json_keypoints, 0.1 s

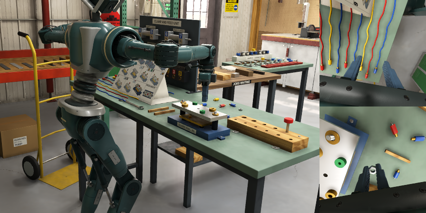R 328 -458 103, 0 -3 -100, 80 60 -2, 16. L 227 392 181, 0 0 -100, -100 0 0, 50. Base. Camera -753 -1573 506, 57 77 -28, 81 -59 3
{"right": {"points": [328.2, -454.2, 222.8, 314.0, -468.4, 103.1, 342.8, -446.7, 102.5]}, "left": {"points": [228.1, 392.1, 300.7, 192.6, 392.3, 180.9, 262.3, 392.0, 180.6]}, "base": [0.0, 0.0, 0.000]}

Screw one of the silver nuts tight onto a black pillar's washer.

{"right": {"points": [306.2, -447.1, 238.8, 298.7, -457.4, 119.0, 312.5, -442.9, 118.6]}, "left": {"points": [227.9, 392.0, 300.6, 192.5, 392.2, 180.7, 262.3, 391.9, 180.4]}, "base": [0.0, -0.1, 0.000]}
